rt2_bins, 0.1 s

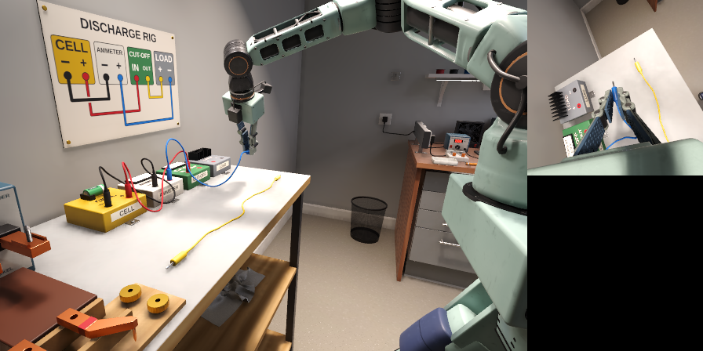R 568 -366 117, 9 -52 -85, -95 20 -22, 11. Base. Camera 251 452 298, 30 -91 -30, -95 -32 2

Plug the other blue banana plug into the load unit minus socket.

0 134 121 134 142 116 114 255 128 128 128
